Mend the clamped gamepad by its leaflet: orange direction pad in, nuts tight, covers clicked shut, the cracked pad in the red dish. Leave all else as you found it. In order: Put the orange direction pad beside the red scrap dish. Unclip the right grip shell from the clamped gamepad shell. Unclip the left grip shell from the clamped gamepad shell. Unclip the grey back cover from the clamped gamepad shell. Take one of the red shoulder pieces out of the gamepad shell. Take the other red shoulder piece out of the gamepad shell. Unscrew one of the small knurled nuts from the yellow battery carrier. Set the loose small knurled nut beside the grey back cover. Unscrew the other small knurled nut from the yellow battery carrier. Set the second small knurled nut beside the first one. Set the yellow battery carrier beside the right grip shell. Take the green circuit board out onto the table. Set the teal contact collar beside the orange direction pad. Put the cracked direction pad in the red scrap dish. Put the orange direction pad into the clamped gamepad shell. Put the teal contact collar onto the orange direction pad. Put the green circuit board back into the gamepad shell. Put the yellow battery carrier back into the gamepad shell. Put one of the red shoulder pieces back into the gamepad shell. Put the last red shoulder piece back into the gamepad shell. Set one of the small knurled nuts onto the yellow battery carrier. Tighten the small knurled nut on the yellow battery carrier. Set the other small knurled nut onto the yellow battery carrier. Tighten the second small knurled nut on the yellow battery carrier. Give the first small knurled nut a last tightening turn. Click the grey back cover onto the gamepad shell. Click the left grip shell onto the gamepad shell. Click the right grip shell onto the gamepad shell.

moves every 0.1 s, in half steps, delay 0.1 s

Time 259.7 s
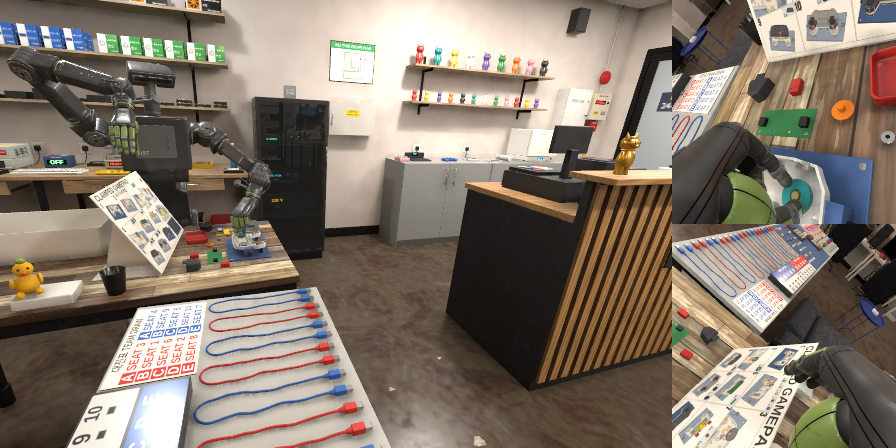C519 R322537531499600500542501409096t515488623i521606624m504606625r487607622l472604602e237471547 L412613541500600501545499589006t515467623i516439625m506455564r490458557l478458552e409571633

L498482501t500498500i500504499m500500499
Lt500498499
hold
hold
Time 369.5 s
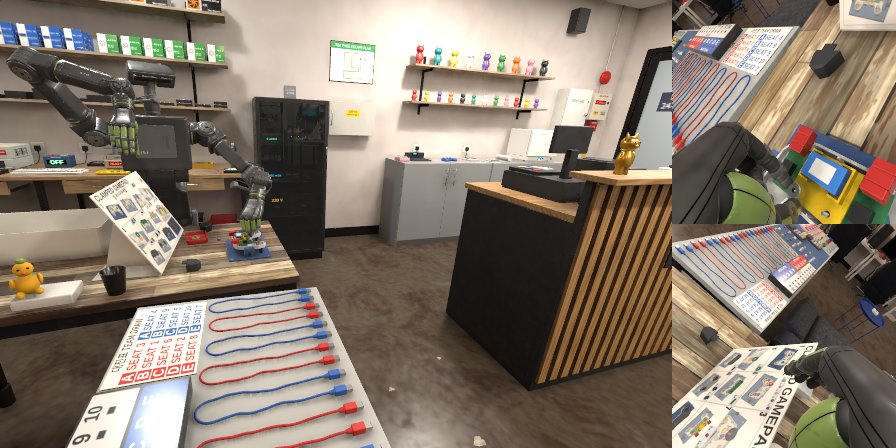C519 R322537531499600500542501409096t515488623i521606624m504606625r487607622l472604602e237471547 L423612529499600502505498600003t514466623i516440624m506457566r490459559l478460553e404572622

L496496508499398498500t501502501i499498501m500500508r500501507l501501507
L492494503499396498500t501498500i500501500m500500507l501501506
L489496499498400501500t503493499i501506499m500499503r500500503l501500503
L491496499499432498500t502487496i502511496m500500497r500500497l501500497
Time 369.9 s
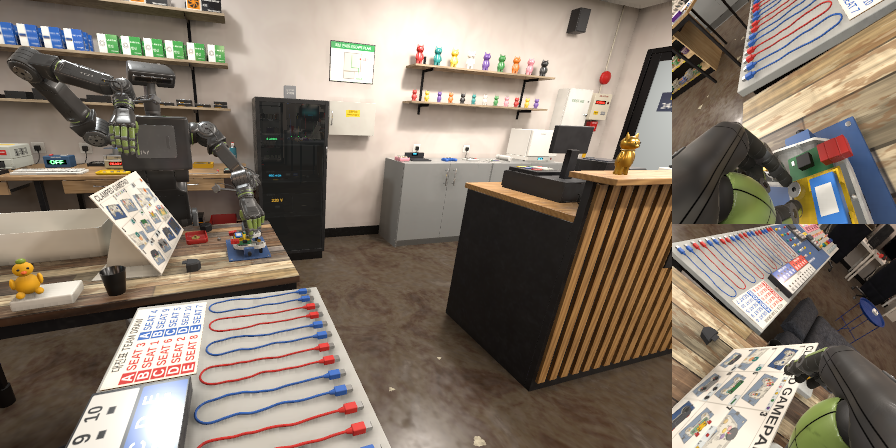C519 R322537531499600500542500409096t515488623i521606624m504606625r487607622l472604602e237471547 L422612530498600501436498576004t515466624i516439625m507457573r490460565l479461559e398580623

L495494497499476498500t502486496i502512496r500500497l501500497
L497496499502530499500t503488496m500500497r500500497l500500498
L499496498502574499500t504488496m500500497r500500497l500500498
L499496496500598500500t504488496m500500497l500500498
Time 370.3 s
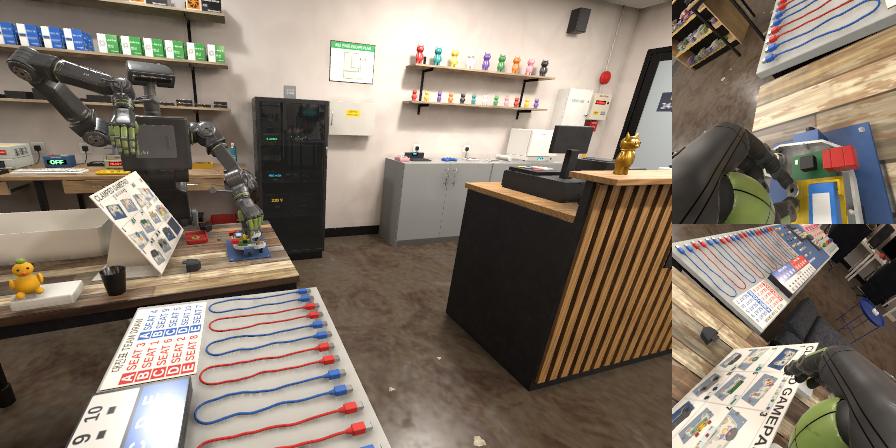C519 R322537531499600500542501409096t515488623i521606624m504606625r487607622l472604602e237471547 L422612530499600502433498574000t514463623i516441624m507457569r490460561l479461555e395582620

L499496496500602500500m500500497r500500497l500499498
L497496497500600500500i501511496m500500497l500499498
L497498497500596500500
L497496497498570501500t501495499i501505499m500500499
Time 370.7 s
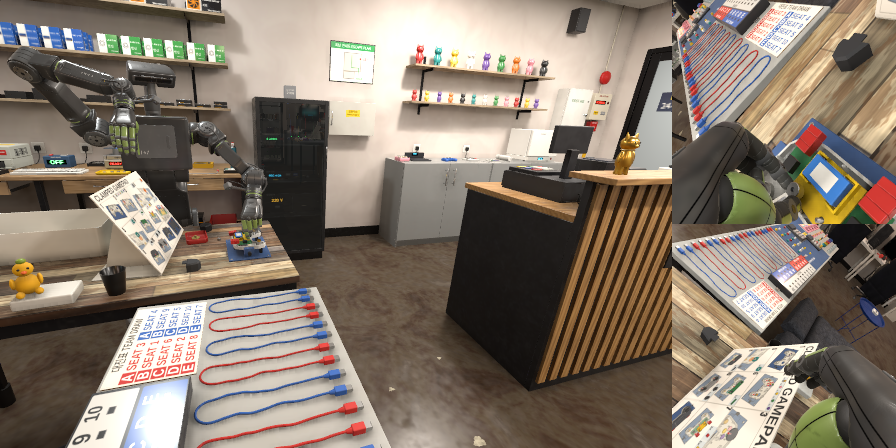C519 R322537531499600500542500409096t515488623i521606624m504606625r487607622l472604602e237471547 L423612529500600502501498600000t515463623i516441624m507457565r491460558l479460553e403575624

L497496499t499500500i500499500m500500502r500500501l500501501
L499496503500482500500t499502500i500497500m500500502
L499498504500436500500i500497500e489528525
L500498506500408500500e478540522
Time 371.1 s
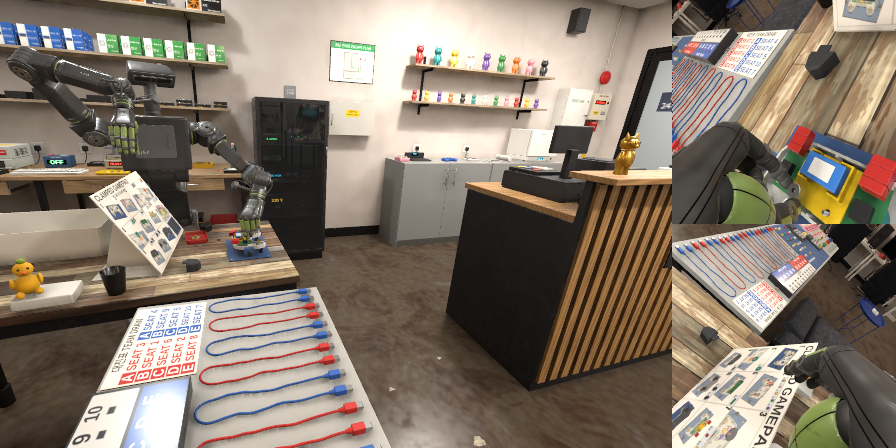C519 R322537531499600500542501409096t515488623i521606624m504606625r487607622l472604602e237471547 L423612529500600502510498600002t514465624i516440624m507457566r491460559l478461553e404572621

L498496507498400501500i500501500
L496494506497398499500t501501500i499497501m499500508r499500507l500500506
L492496503499396498500t502496499i500502500m499500506r499500506l501500505
L491496499499418498500t502490497i501506498m500499501r500499501l501499501
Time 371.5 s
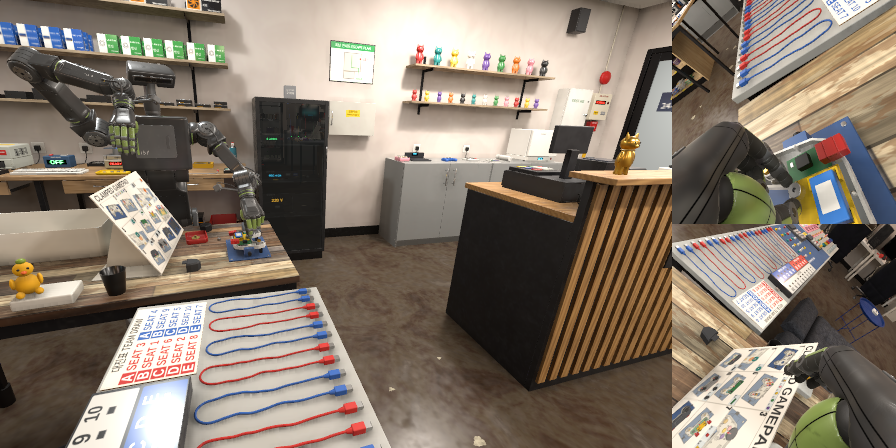C519 R322537531499600500542500409096t515488623i521606624m504606625r487607622l472604602e237471547 L422612530499600501440499580004t515466623i516438625m506457570r490460562l478461556e399580624

Lt500501501i499499501m500499502r500500502l500500502
L497496499502514499500t502496499i500502499m500500501r500500501l500500501
L499498498502562499500t503491498i501507498m500500499r500500499l500500499
L502500499502592499500t503487496i502512496m500500497
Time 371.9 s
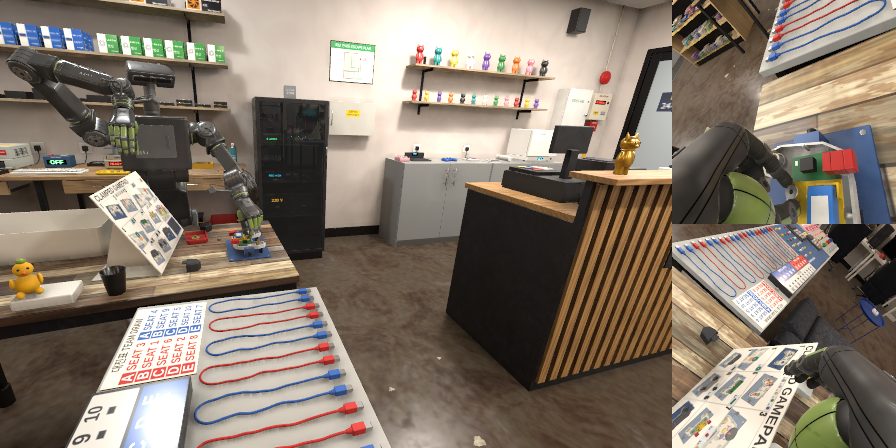C519 R322537531499600500542500409096t515488623i521606624m504606625r487607622l472604602e237471547 L421612530499600501430498571003t513465624i516440624m506456572r490460565l478461559e394583619

L500498500500600500500i501510497m500500497r500500497l501499497
L499498498500600500500t502487496i502511497m500500497r500500497l501499498
L499498498500600500500m500500497l501499498
L499498498500582500500t501493498i501506498m500500499r500500499l500500499
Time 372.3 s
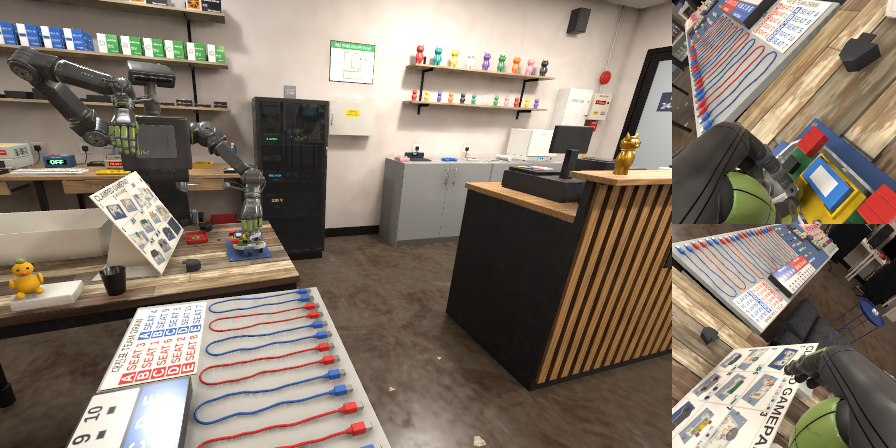C519 R322537531499600500542500409096t515488623i521606624m504606625r487607622l472604602e237471547 L422612529500600502496498600000t515464623i516441624m506456568r490460561l479460555e402576624

L499498498500542500500t500499500i499500500m500500502r500500501l500501501
L500498500t499502500i499498500m500500502r500500502
Lt499502500i499497500
Li500498500
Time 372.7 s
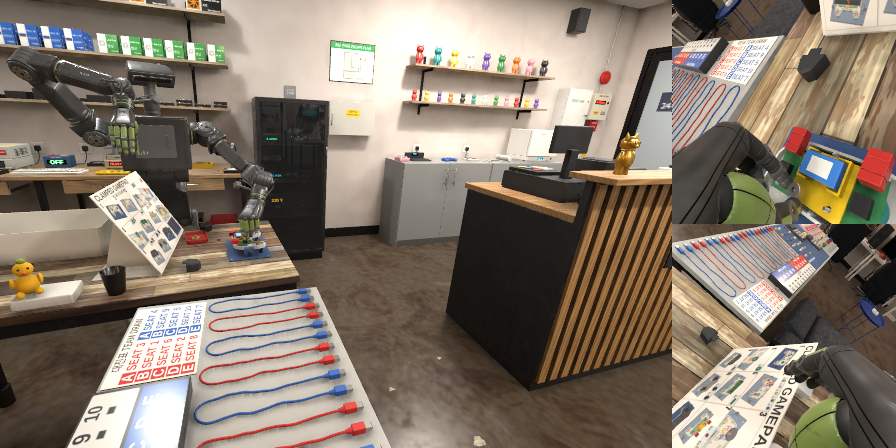C519 R322537531499600500542500409096t515488623i521606624m504606625r487607622l472604602e237471547 L423612529500600501523499597002t515465624i516440624m506456569r490460562l479461556e404572620

Lt500503500m500500501l500500501
Lt501504500i500499500m500500502r500500502l500500502
L498496501500480500500i499498501m500501503
L499496504500442500500t500503501i499497501m500501503r500500502l500500502
L500498506498414501500m500500502r500500502e487534530
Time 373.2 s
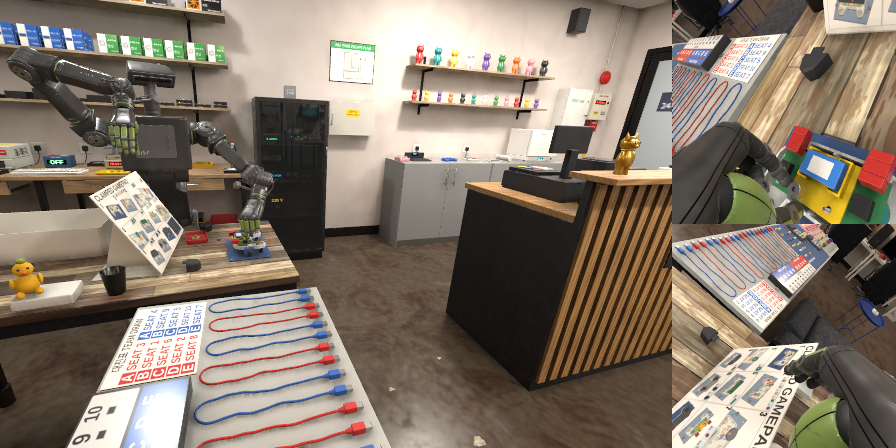C519 R322537531499600500542500409096t515488623i521606624m504606625r487607622l472604602e237471547 L423612529500600502518498598007t515469624i516438625m507456571r490460563l478461557e404572621

L498498507497402499500m500499502l500500501
L493496504499398498500t500497500i500502500l501500501
L490494501500396500500t501492498i501507498m499500500l501500500
L487494498498414501500t504488497i502512497m500500497r500500497l501500497
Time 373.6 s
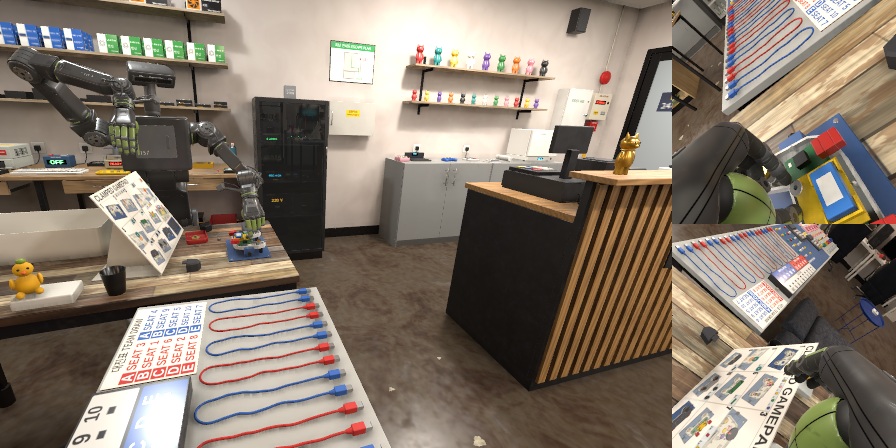C519 R322537531499600500542500409096t515488623i521606624m504606625r487607622l472604602e237471547 L423612530500600502451498587009t512470624i515436625m507456574r490460565l478461559e400579624

L486496496498454501500t507485496i502514496l501500497
L495498497500502500500i502512496m500500497
L497498497502554499500m500500497r500500497l500500498
L497498497502590499500t504488496i502512496m500500497l500500498
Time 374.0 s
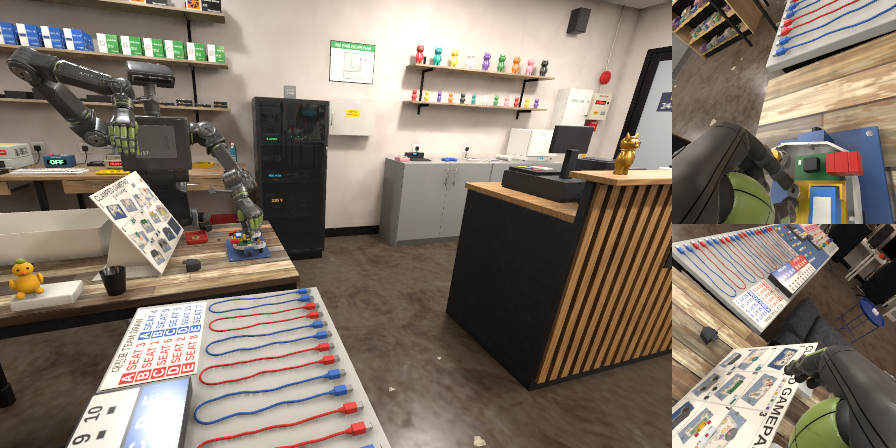C519 R322537531499600500542501409096t515488623i521606624m504606625r487607622l472604602e237471547 L422612530499600501423499564000t513463623i516442624m507456571r490460563l479461556e395582620

L497498497501602502500t504489497i502511497m500500497r500500497l500500498
L495498497501602502500t504491498i502510497m500500497r500500497l500499498
L493498498500598500500t503495498i501508497m500500497l500499498
L493498498500586500500t502497499i501505498l500500499
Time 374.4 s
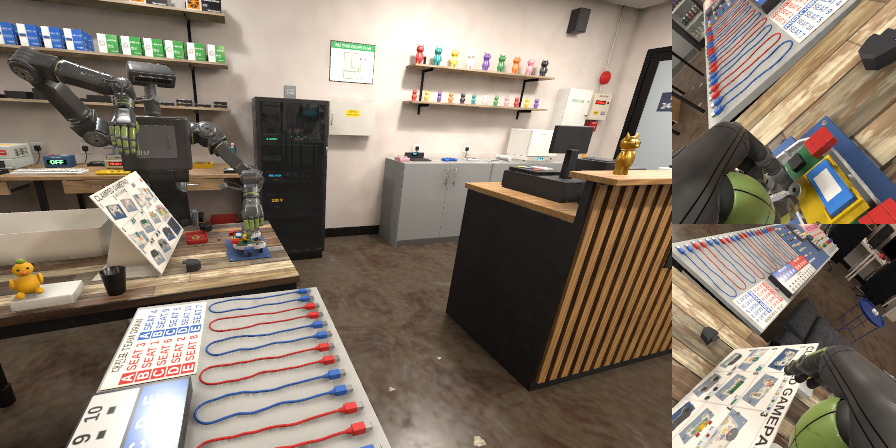C519 R322537531499600500542500409096t515488623i521606624m504606625r487607622l472604602e237471547 L423612529500600502483498599000t513462623i516442625m507456567r491460559l479460554e403576624

L496498499501552502500t500499499i500502499m500500501r500500501l500501501
L498498501501508502500t499500500i500499500m500500502
L499500504500458500500t500502500i500497500
L501498508500420500500t500503500i500496500e482536527
